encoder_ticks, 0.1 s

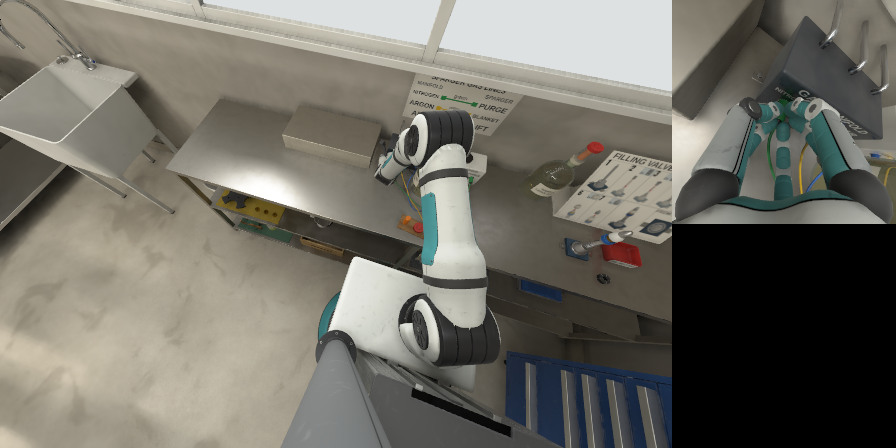R joints -22 63 95 36 -35 92, 741 191 69, 81 -3 -59, -21 -95 -24, 15, tips 0 -15 147, 14 -4 147, 9 11 147, -11 13 148, -17 -3 148. Torso joints 806. Base. Camera -5 208 908, 38 13 -91, 33 -94 0
1793,2766,3131,2456,1648,3097,15,0,-15,147,14,-4,147,9,11,147,-11,13,148,-17,-3,148,806,0,0,2048

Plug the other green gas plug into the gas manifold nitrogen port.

1798,2776,3112,2449,1639,3100,0,0,-14,147,13,-4,147,9,11,147,-5,0,141,2,1,138,806,0,0,2048
